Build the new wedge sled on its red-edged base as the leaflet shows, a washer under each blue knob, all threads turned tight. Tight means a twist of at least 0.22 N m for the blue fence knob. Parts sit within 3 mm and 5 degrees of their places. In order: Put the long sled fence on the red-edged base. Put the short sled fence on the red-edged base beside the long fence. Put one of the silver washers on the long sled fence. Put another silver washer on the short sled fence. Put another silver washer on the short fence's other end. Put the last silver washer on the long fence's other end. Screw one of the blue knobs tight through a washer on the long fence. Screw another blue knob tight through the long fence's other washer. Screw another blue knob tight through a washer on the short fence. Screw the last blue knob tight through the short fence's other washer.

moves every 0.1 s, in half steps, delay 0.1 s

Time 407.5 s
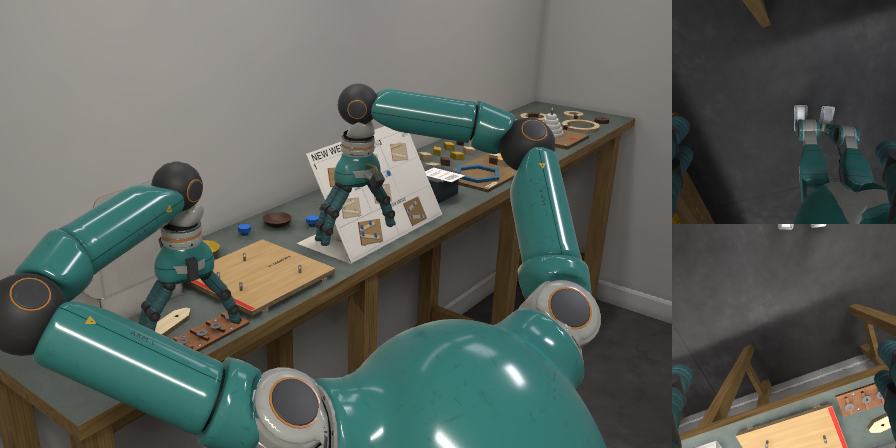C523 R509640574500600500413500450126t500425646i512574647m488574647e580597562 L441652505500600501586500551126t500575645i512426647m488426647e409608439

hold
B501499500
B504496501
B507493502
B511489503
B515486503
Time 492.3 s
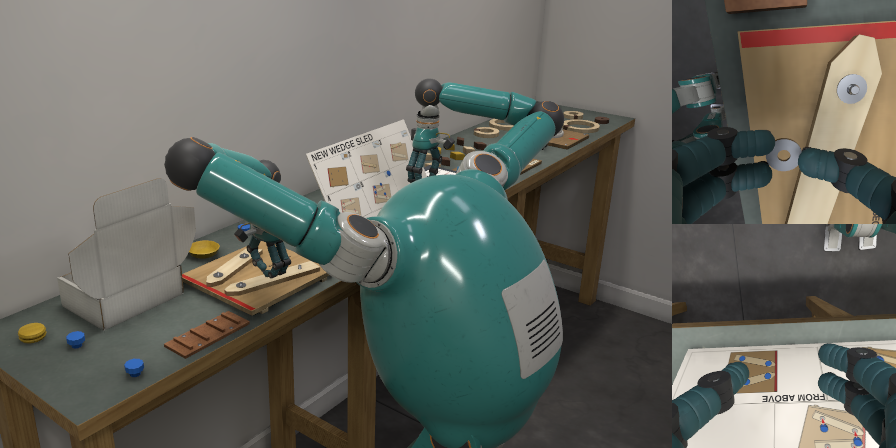C523 R557673726500600500435500424049t500466646i512532647m488532647e629628714 L460695639500600500433500574015t500518630i512486631m488485631e433608576

L575504599502514501500
L568506588502512501500
L556510573502510501500
L533520544
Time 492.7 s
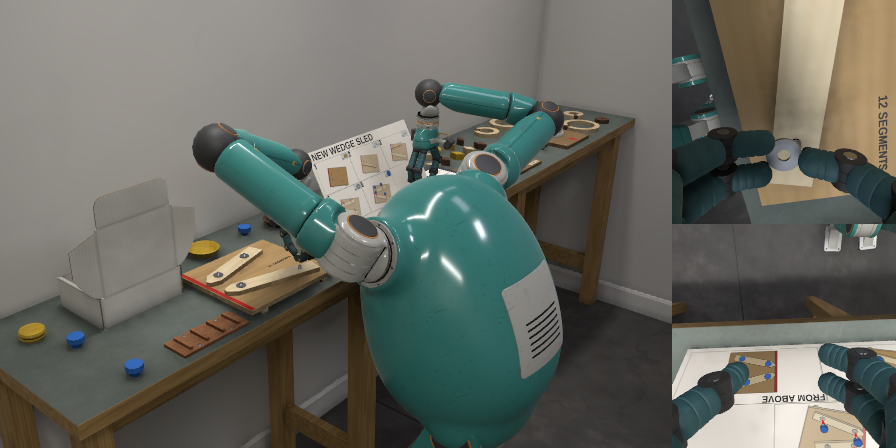C523 R557673726500600500435500424049t500466646i512532647m488532647e629628714 L477696660500600499441500581015t500518630i512486631m488485631e442609601

L513524517501502498500
L501516503501502498500
hold
L500500500502500501500
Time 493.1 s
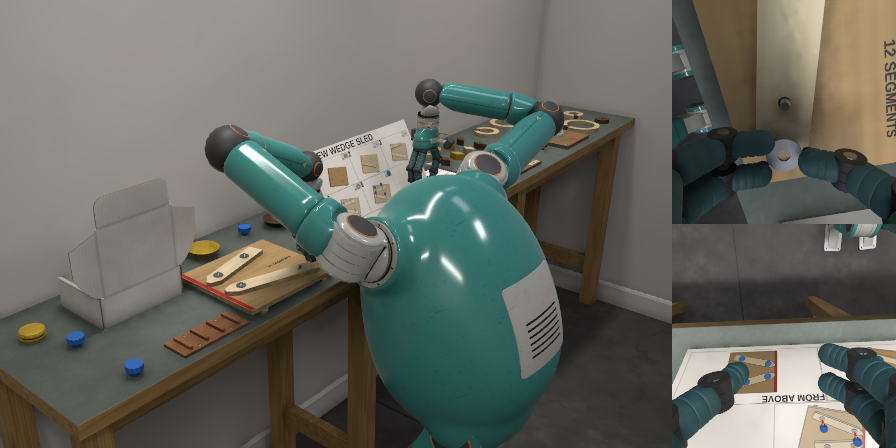C523 R557673725500600500435500424049t500466646i512532647m488532647e629628714 L481700666500600499443501582015t500518630i512486631m488485631e445613608

L500500500
hold
hold
L493500495
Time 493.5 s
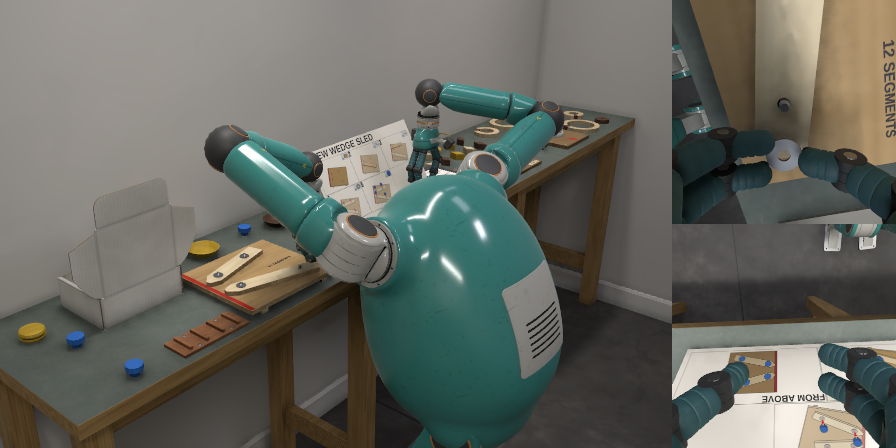C523 R557673725500600500435500424049t500466646i512532647m488532647e629628714 L481700666500600500443500582015t500518630i512486631m488485631e445613608

L487502489
L479506482
L473506480
L478508484
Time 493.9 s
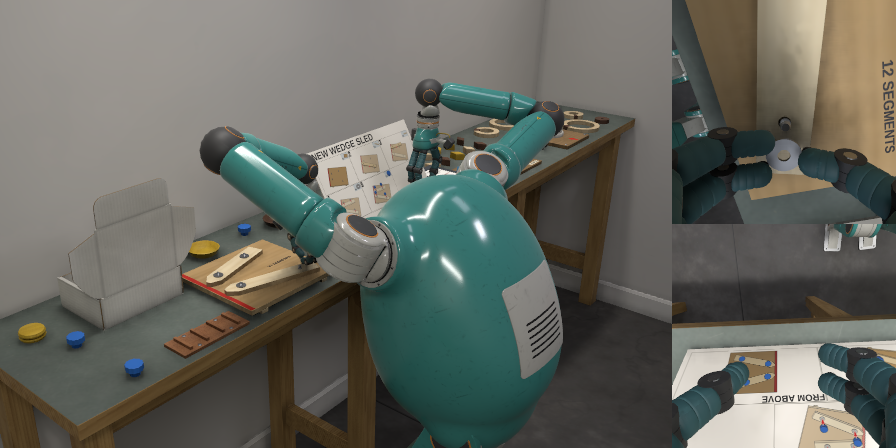C523 R557673725500600500435500424049t500466646i512532647m488532647e629628714 L478701663500600500443500582015t500518630i512486631m488485631e443613605

L488508491
L497506497
L500502500
hold
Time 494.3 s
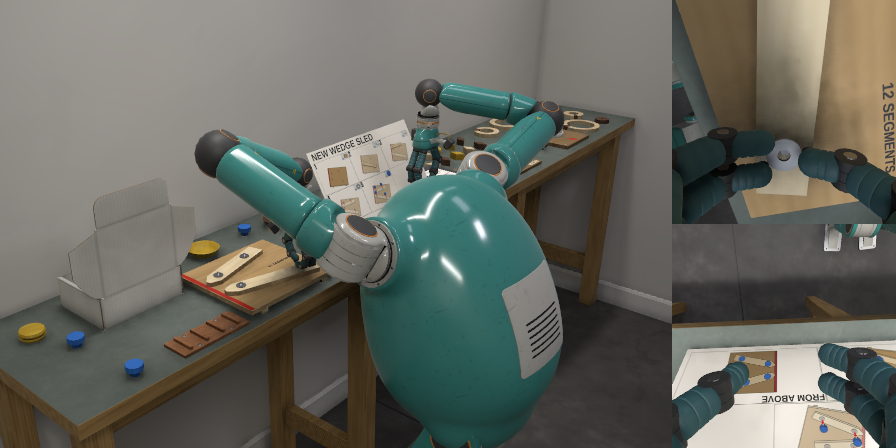C523 R557673726500600500435500424049t500466646i512532647m488532647e629628714 L475702662500600500443500582015t500518630i512486631m488485631e441614603

hold
L500500500
hold
L500502500
L500506500
L500508500
L499508502
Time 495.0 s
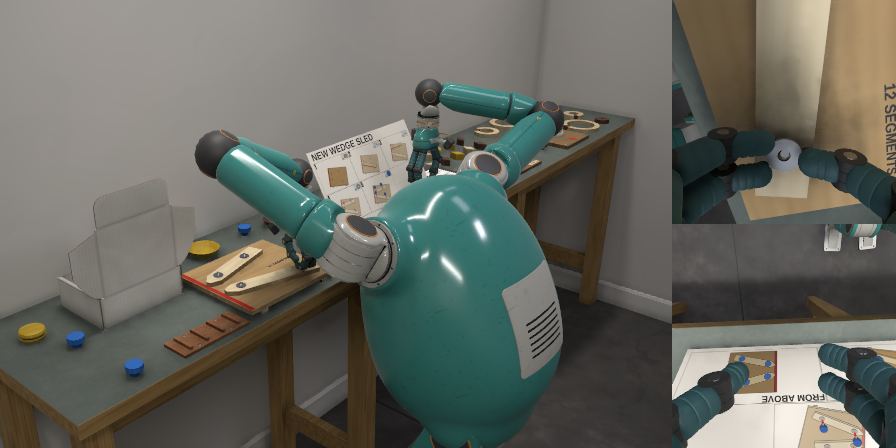C523 R557673725500600500435500424049t500466646i512532647m488532647e629628714 L475703662500600500443500582015t500518630i512486631m488485631e441614603

L500508500
L500508500
L500506500
L500508500
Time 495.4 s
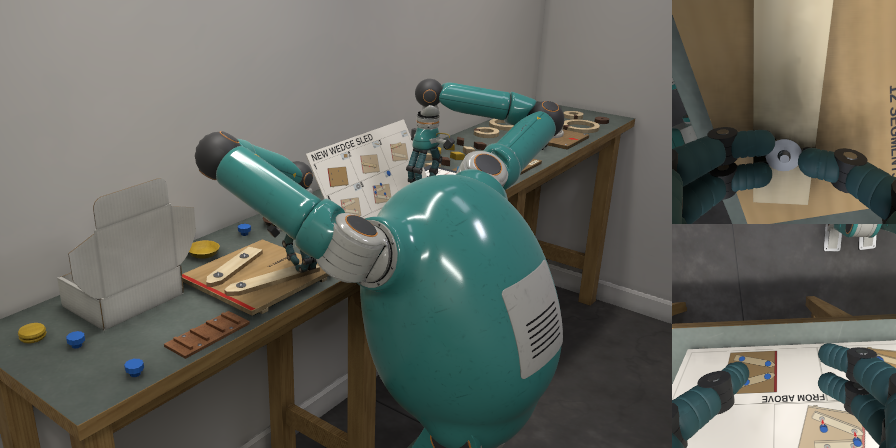C523 R557673725500600500435500424049t500466646i512532647m488532647e629628714 L475705662500600500443500582015t500518630i512486631m488485631e441615603

L500508500
L500500500
hold
hold
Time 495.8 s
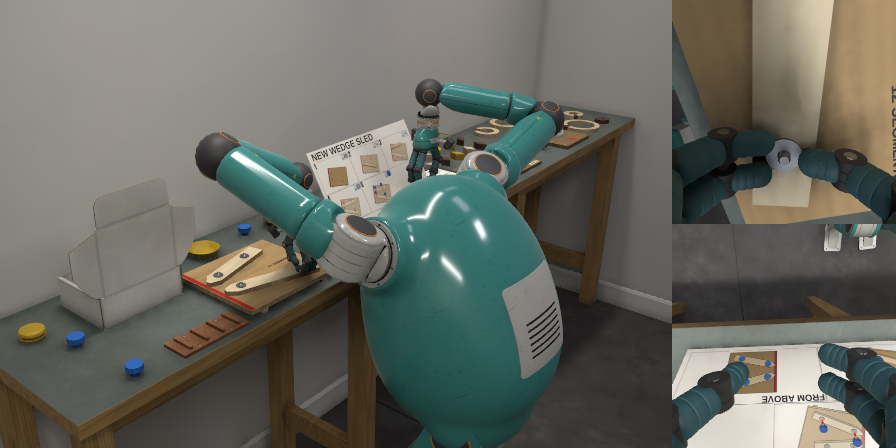C523 R557673725500600500435500424049t500466646i512532647m488532647e629628714 L475705662500600500443500582015t500518630i512486631m488485631e441615604

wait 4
Lt500498499i500501499m500502499
L500500500498500499500t500501500i500499500m500499500
Lt500502500i500498500m500498500
Lt500503500i500497500m500497500
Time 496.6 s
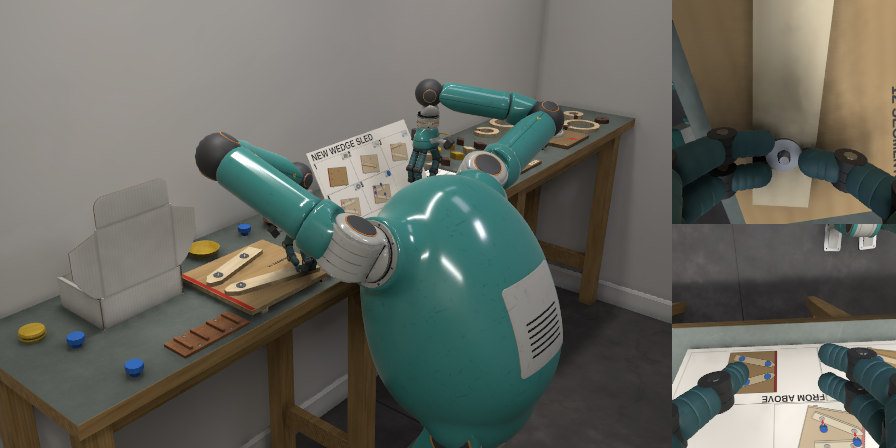C523 R557673725500600500435500424049t500466646i512532647m488532647e629628714 L475705662500600500443501582015t500518630i512486631m488485631e441615604

Lt500505500i500496500m500495500
Lt500505500i500494500m500495500
Lt500503500
Li500497500
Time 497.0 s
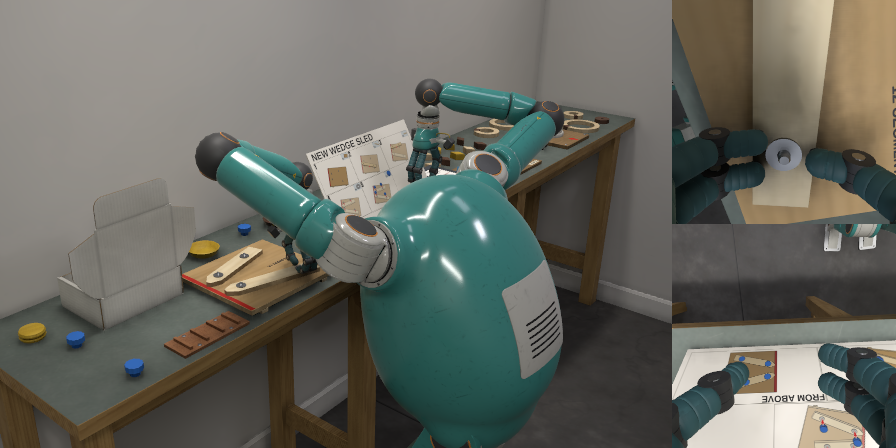C523 R557673725500600500435500424049t500466646i512532647m488532647e629628714 L475705662500600499443501582025t500523630i512481631m488480631e441615604

L500490500
L498474499
L488454493t500499500
L478442486
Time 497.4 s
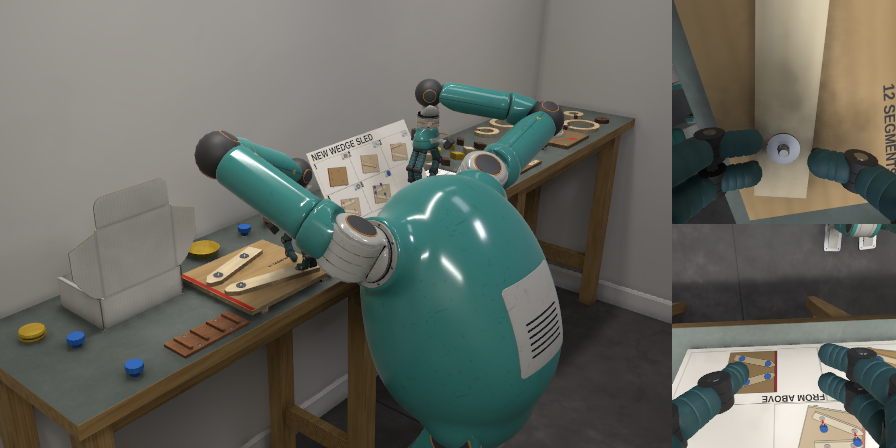C523 R557673726500600500435500424049t500466646i512532647m488532647e629628714 L475701662500600499443501583028t500524630i512479631m488479631e441614603

L471452481
L473472482
L483488489
hold
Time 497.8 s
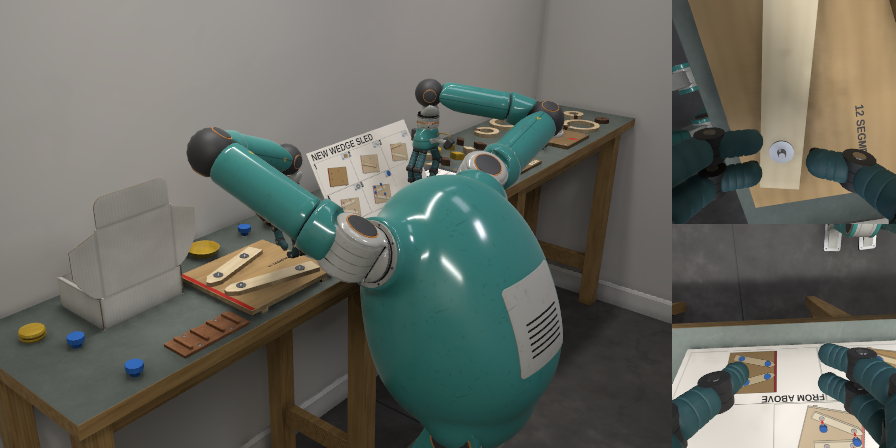C523 R557673725500600500435500424049t500466646i512532647m488532647e629628714 L469693658500600500443500582027t500523630i512479631m488479631e438610595

hold
hold
Lt500504504i500496504m500496504
Lt500516513i500482513m500482513
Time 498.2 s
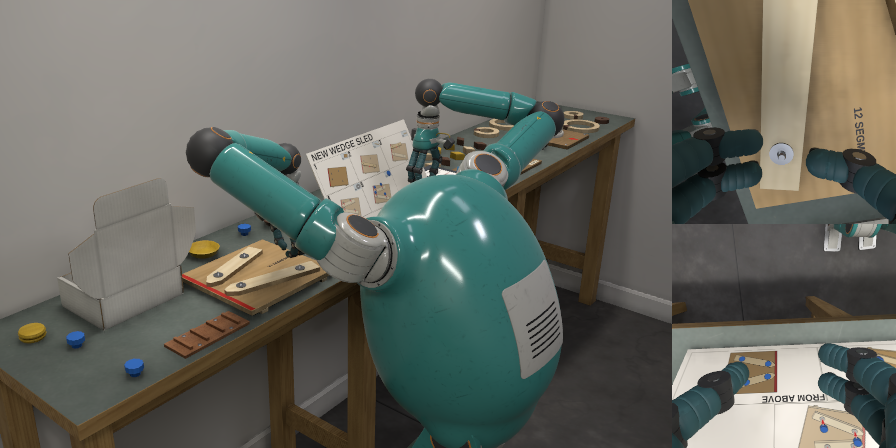C523 R557673725500600500435500424049t500466646i512532647m488532647e629628714 L469692658500600499443501583027t500523630i512479631m488479631e438610594

Lt500536517i500462516m500463516
Lt500543511i500459511m500459511
Lt500532504i500466503m500466503
Lt500518499
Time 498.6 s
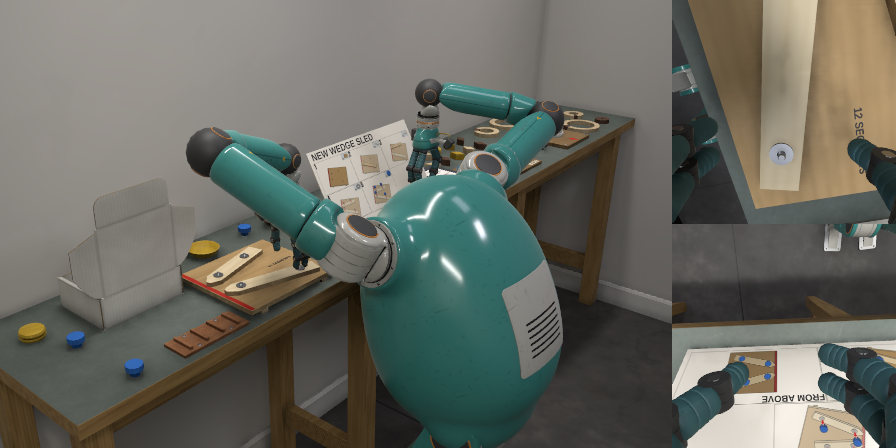C523 R557673725500600500435500424049t500466646i512532647m488532647e629628714 L469693658500600499443501582105t500562647i512440648m488440648e438610594

Lt500509499i500491499m500491499
hold
L499500497t500499500i500502500m500502500
L493500489500498500500t500489500i500512500m500512500
L485502477500494500500t500489499
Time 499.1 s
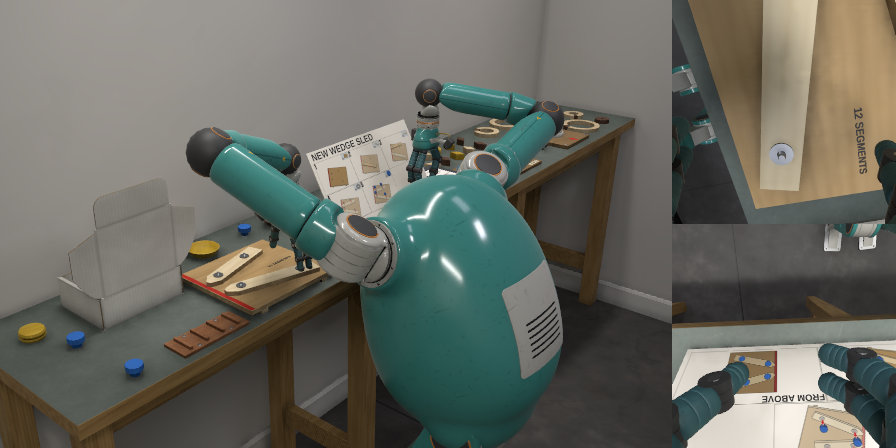C523 R557673725500600500435500424049t500466646i512532647m488532647e629628714 L469693658500600499443501582126t500574646i512427647m488427647e438610594

L469502457500486500500t500491499i500510499m500510499
L452502434500476500500t500493499i500510499m500510499
L438502412500470500500t500494500i500511500m500511500e478492401
L430504398500468500500t500494500i500512500m500512500
